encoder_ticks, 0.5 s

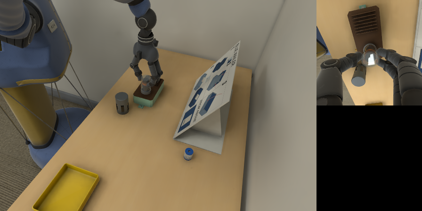R joints -28 134 30 128 -61 25 -162, 583 -360 117, 0 -1 -100, 75 -66 0, 36, tips 0 -29 176, 15 29 178, -15 29 178. Torso joints 498. Base. Camera 524 -1115 686, 12 71 -69, 99 -12 5
1733,3567,2386,3510,1353,2329,201,36,0,-29,176,15,29,178,-15,29,178,498,0,0,2048

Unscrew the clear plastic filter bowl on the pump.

1734,3568,2385,3511,1355,2329,180,47,0,-35,176,15,36,178,-15,36,178,498,0,0,2048
